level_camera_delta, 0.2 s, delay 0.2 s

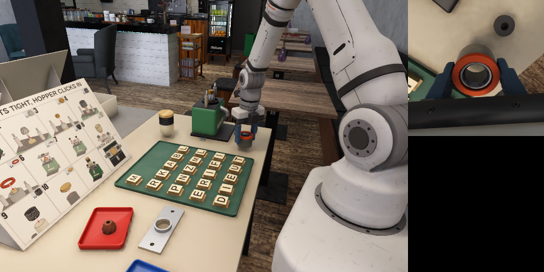R 161 453 863, -1 100 1, 90 0 43, 56. Base. Camera 500, 1 46 89, 100 -2 0

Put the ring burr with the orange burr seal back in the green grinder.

R471421534500500500489 B500500500
